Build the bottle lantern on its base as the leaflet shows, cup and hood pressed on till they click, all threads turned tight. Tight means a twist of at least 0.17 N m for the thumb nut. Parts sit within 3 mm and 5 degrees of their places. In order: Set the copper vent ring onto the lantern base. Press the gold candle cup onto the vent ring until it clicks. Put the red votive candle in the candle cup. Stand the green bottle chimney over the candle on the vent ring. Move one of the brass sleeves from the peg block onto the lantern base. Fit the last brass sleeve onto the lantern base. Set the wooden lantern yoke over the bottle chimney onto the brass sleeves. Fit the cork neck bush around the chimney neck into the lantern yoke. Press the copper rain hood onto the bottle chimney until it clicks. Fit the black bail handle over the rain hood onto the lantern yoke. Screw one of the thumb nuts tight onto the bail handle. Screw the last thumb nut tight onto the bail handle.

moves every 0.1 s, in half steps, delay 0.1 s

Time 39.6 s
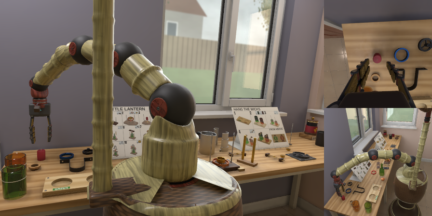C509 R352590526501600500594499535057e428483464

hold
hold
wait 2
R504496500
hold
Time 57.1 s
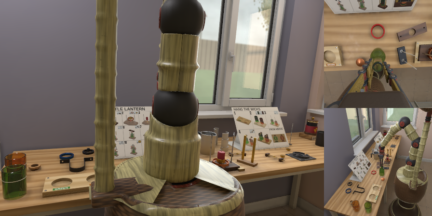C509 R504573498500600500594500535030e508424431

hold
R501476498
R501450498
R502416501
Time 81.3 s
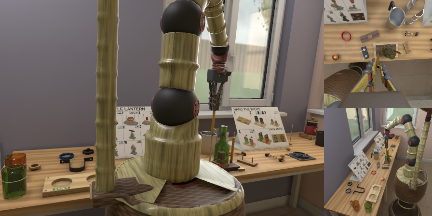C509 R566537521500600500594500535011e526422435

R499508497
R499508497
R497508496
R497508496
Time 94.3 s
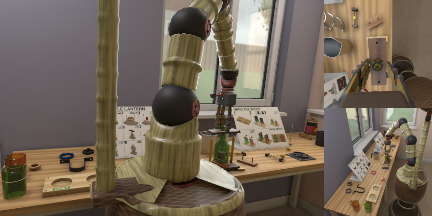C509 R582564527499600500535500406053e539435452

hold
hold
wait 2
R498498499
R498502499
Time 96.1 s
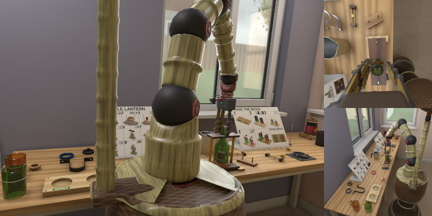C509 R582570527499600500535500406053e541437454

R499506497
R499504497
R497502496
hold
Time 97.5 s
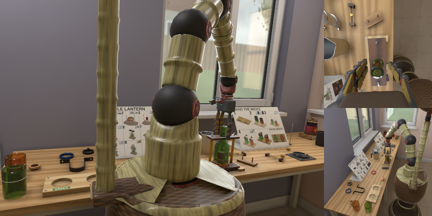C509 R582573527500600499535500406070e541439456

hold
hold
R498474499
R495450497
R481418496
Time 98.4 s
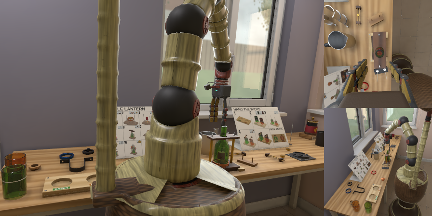C509 R571554525500600500537500407070e533430447

R364496481499486502500
R362506480498484503500
R364508481499482502500
R362508480501482503500
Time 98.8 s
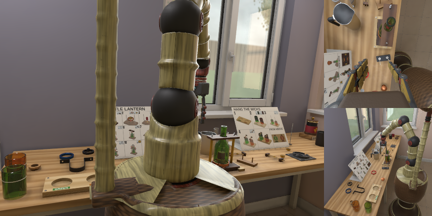C509 R543553522501600500547500412067e521425440

R361506478501482503500
R363506479501480503500
R363508479499480502500
R362508480498478503500
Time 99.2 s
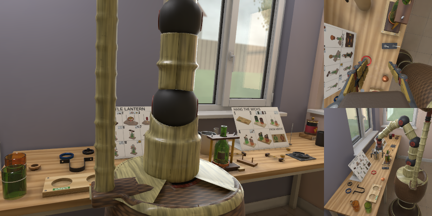C509 R515555518501600500558500419067e512423435

R363508483500478504500
R364506481501478503500
R363508479501478503500
R363506479498476503500
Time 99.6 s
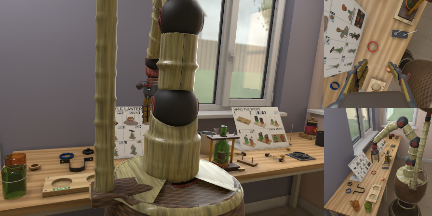C509 R487557515502600500570499428067e503423434

R364508481498476503500
R366508482500478504500
R364508481501478503500
R364506481501478503500
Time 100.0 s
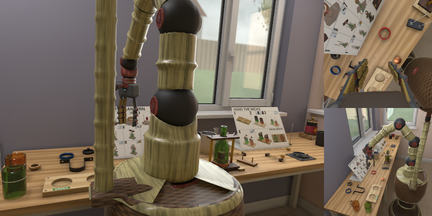C509 R456559511501600500582499442067e491426437

R365508480500476504500
R367508481500478504500
R366508482498478503500
R366508482499478502500
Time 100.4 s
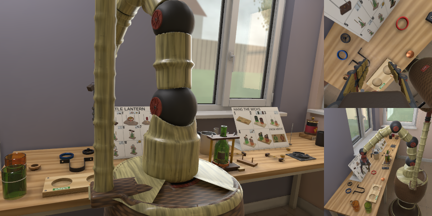C509 R431561508501600500589499454067e482428439

R364510481501480503500
R365508480501482503500
R367508481500482504500
R367508481500482504500
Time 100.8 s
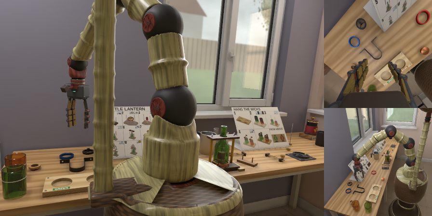C509 R403563504502600500594498467067e467435442

R366508482499482502500
R366510482499484502500
R368518482501486503500
R382544482501488503500
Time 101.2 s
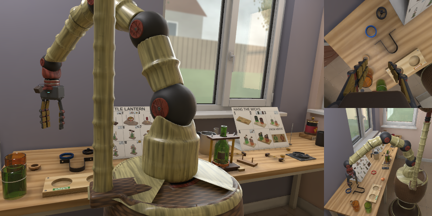C509 R375565501502600500598498478067e450444445

R400572483501492503500
R435602489500496504500
R467614493
R495612497501498503500
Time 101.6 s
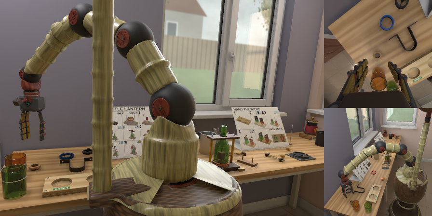C509 R357585498501600499599498483067e433463448

R501594498
R504566497
R504540497
R503514499501500503500
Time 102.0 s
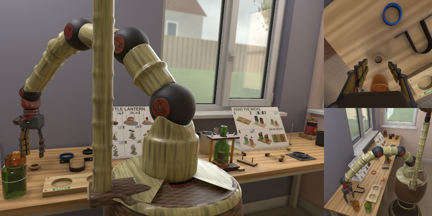C509 R356599498501600500599499484067e430471450

R503504499
hold
hold
hold
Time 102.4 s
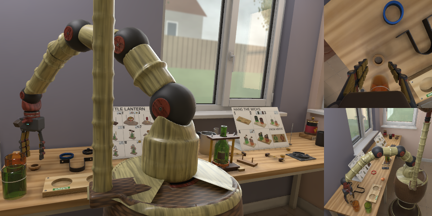C509 R356601498500600500599500484067e429472451

hold
R505496498
hold
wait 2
R504508500
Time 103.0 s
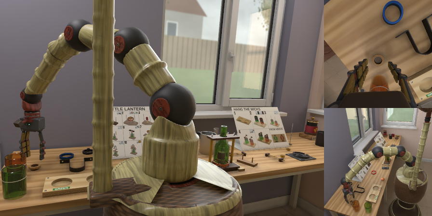C509 R357601498500600500599500484067e429472451

R507520499
R507536499
R504538500
R504532497
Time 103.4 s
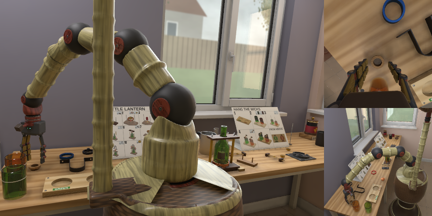C509 R357607498500600500599499484067e429474452

R504520497
hold
R503498499
hold
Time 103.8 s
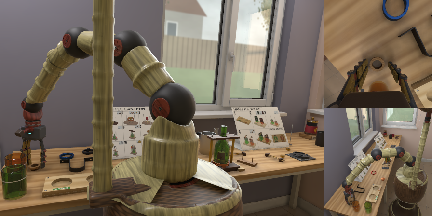C509 R358611498500600500599499484067e427478452

R503496499500500500471
hold
hold
hold
hold
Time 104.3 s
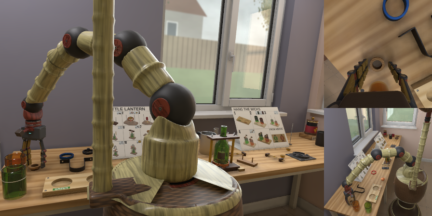C509 R358611498501600500599499484067e427478452

hold
hold
hold
hold
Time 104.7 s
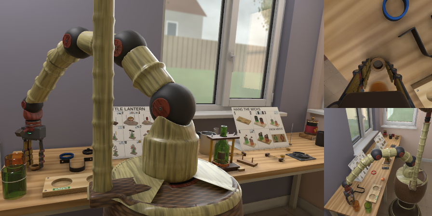C509 R358611498501600500599499484049e427478452

hold
hold
hold
R501474498
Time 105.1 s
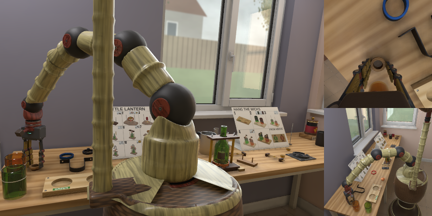C509 R358611498501600500599499484048e427478452

R501450498
R500414500
R505392498500500500500
R503370502
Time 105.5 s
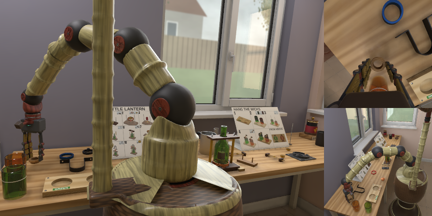C509 R357600498500600500599500484048e430472451

R509364500
R521364503
R539370504498498499500
R569386508
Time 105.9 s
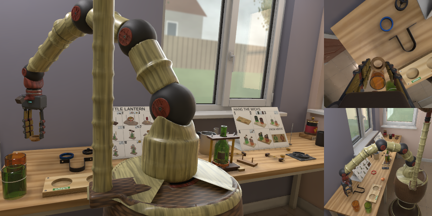C509 R360573498499600500599501484048e437457447

R594404511499496497500
R616434514499494497500
R628456517499494497500
R635476516499494497500
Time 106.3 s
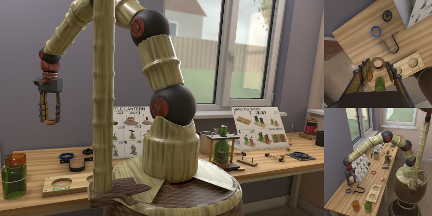C509 R380556501499600500599501487048e452441443

R637484517499492497500
R638490515499490497500
R638490515499490497500
R639490518501490498500
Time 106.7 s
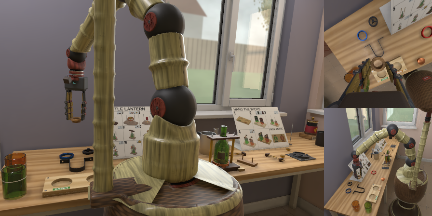C509 R407553504499600500600501493048e469432440

R639490518501490498500
R640490516499490497500
R638492515500490496500
R637492517500490496500
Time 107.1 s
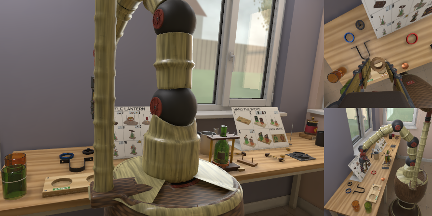C509 R435552508499600500600501500048e483426436

R637490517502490497500
R639490518501488498500
R640490516499488497500
R640492516499488497500
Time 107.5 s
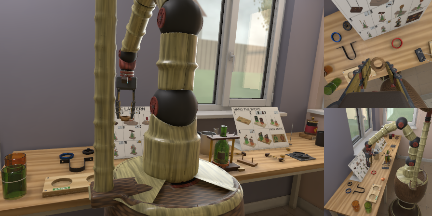C509 R462550512498600500600502508048e495423432

R639492518500490496500
R639492518500490496500
R638490515500488496500
R638490515502488497500
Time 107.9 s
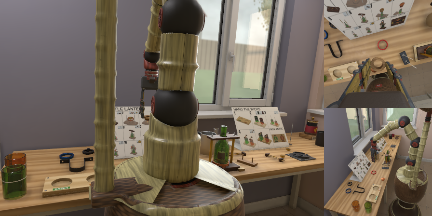C509 R490549515499600500599501515048e503421430

R640490516502490497500
R640492516499490497500
R639492518499490497500
R637492517500490496500
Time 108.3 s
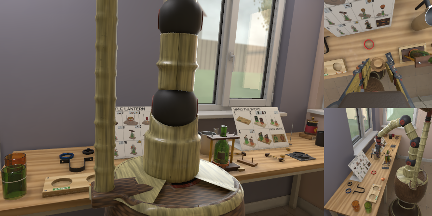C509 R518548519498600500597502523048e511421431

R637492517500490496500
R636492514500490496500
R636492514499492497500
R638492515501492498500
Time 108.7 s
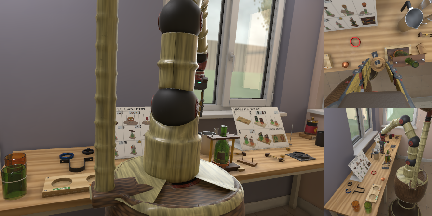C509 R546546522499600500596501529048e519423436

R637492517501492498500
R632492514500494496500
R621494513500496496500
R586512509
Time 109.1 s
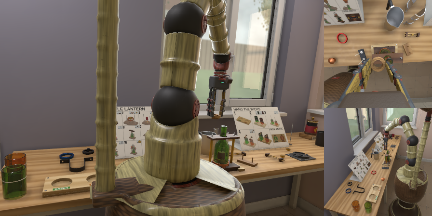C509 R573545526499600500594501534048e530427443

R550530505501498498500
R519536499
R505526498
hold
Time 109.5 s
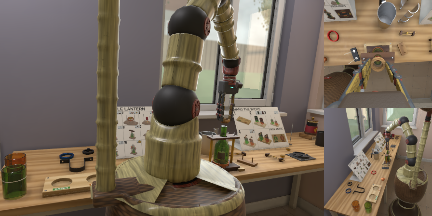C509 R583551527499600500594501535048e537431448

R499502497
hold
hold
hold
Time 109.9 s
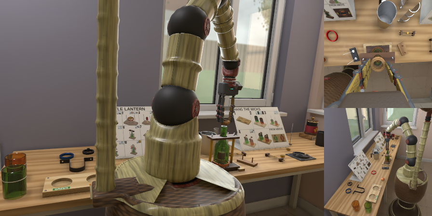C509 R583552527500600500594500535048e537432448

hold
R495496497
hold
hold
hold
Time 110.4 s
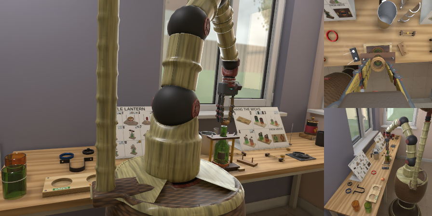C509 R582552527500600500594500535048e537431448

hold
R497500496
R497502494
R497504494
R498504495
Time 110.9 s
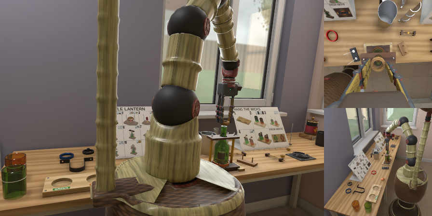C509 R582553527500600500594500535048e537432448

R497506496
R497506496
R499504497
R499504497
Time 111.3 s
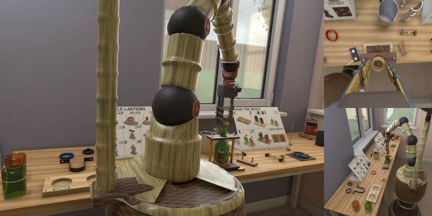C509 R582555527500600500594500535048e537432449

R499506497
R497510496
R497516496
R499496497
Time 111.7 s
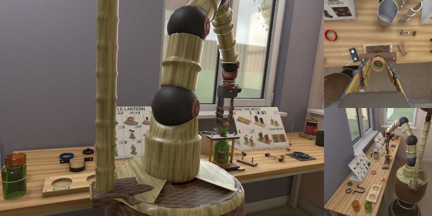C509 R582555527500600501594500535048e538432449

hold
R499494497500500500500
R497498496
hold
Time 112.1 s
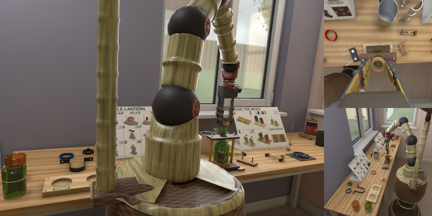C509 R582555527500600500594500535048e538432449

hold
R498496499
R497498501
hold
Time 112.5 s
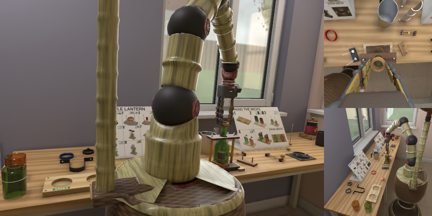C509 R582555527500600500594500535048e537432449

R497496496
R497496494
R499496493
R501496494
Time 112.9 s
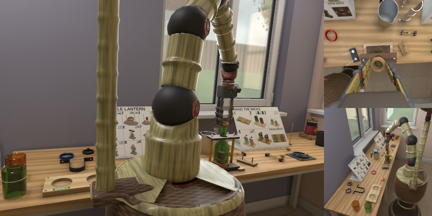C509 R582555527500600500594500535048e537432449

R503496495
R501496498
R502496501
R499496502
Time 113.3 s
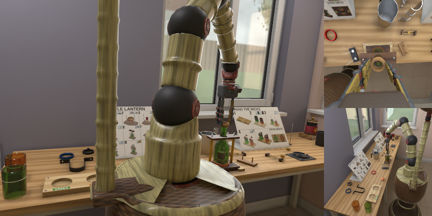C509 R582555527500600500594500535048e538432449

hold
R496496500
hold
hold
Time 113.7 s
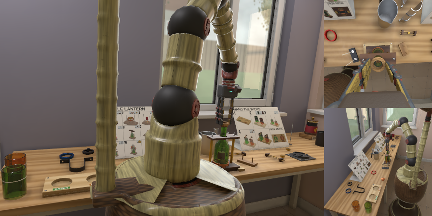C509 R582555527500600500594500535048e538432449

R498496495
hold
hold
hold
R499498497
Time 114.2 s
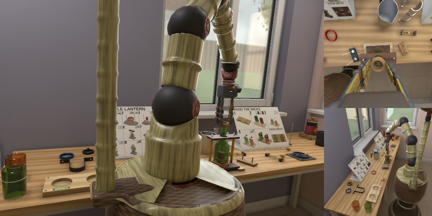C509 R582555527500600500594500535048e537432449

hold
R499500497
R497502496
R497506496
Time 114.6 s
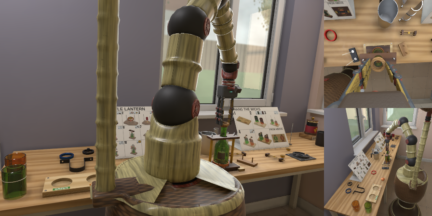C509 R582555527500600500594500535048e537432449

R497508496
R497512496
R499512497
R499508497
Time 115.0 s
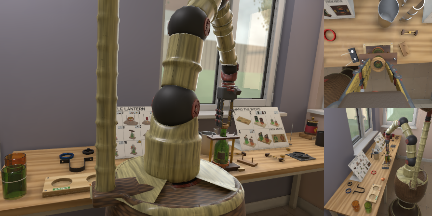C509 R582558527500600500594500535048e538433450

R499508497
R497508496
R497508496
R497508498
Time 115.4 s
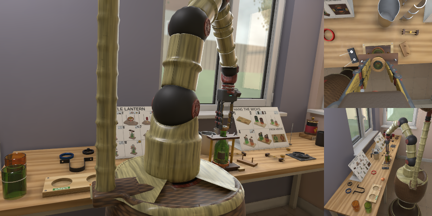C509 R582561527500600500594500535048e539434451

R499508497
R499508497
R500508496
R500508496
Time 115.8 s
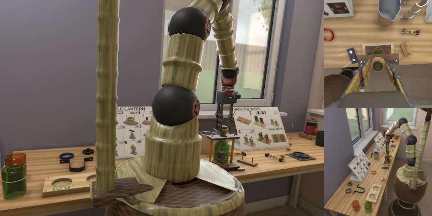C509 R582563527500600500594500535048e539435452

R500508496
R500508496
R500508496
R497508496
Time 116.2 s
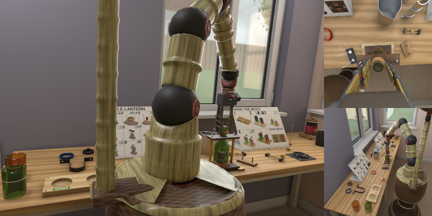C509 R582565527500600500594500535048e540436452

hold
hold
R499496497
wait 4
R501496498
hold
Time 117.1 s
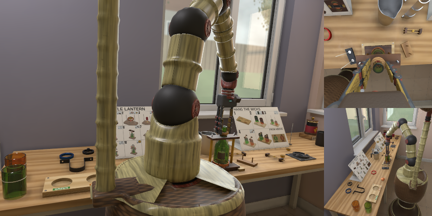C509 R582566526500600500594500535048e540436453

R501500498
R499502497
R499504497
R498502499
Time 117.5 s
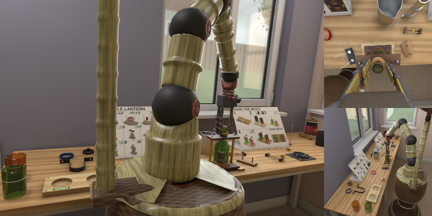C509 R583567527500600500594500535048e540437453

R499502497
R499502497
R499506497
R497508496
